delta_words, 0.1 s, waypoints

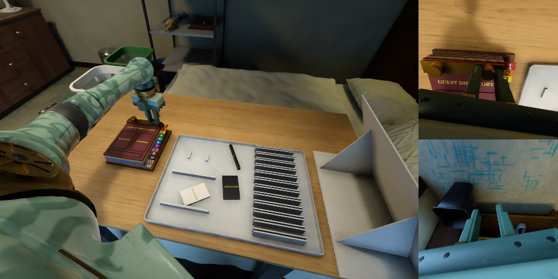R 313 904 -397, 38 91 -18, 4 18 98, 30. L -224 503 594, 0 100 0, 93 0 -36, 23. Base. Head 39 46. Camera 1360, 0 72 70, 100 0 0

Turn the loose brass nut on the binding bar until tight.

R right 0 tipaway 0 L left 1 up 1 away 1 cw 17 open 11 B500500500 E495501
